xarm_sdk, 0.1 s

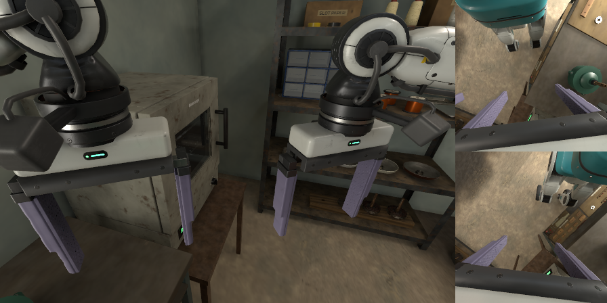R 366 -246 286, 0 0 -100, 0 100 0, 128. L 371 39 314, 0 0 -100, 0 100 0, 128. Base. Head -17 30. Camera 157 -26 562, 83 -25 -49, -29 -96 0
right.set_servo_cartesian([365.7, -246.2, 286.4, 180.0, 0.0, 180.0])
right.set_gripper_position(850)
left.set_servo_cartesian([371.2, 38.5, 313.7, 180.0, 0.1, -180.0])
left.set_gripper_position(850)
base.move(0.0, 0.0, 0.0)
head.move(-16.6, 29.6)

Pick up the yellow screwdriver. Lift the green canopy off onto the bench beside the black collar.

right.set_servo_cartesian([365.4, -246.0, 286.6, 180.0, 0.0, 180.0])
left.set_servo_cartesian([371.1, 38.8, 313.5, 180.0, 0.0, -180.0])
base.move(-0.2, 0.0, 6.0)
